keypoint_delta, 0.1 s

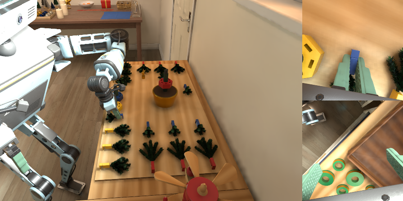R -379 451 331, 0 100 1, 89 0 -46, 110. L -162 667 749, 31 95 7, 24 0 -97, 11. Base. Camera 700, 0 61 79, 100 0 0

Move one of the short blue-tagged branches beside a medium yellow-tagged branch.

L500500501503500485496500515
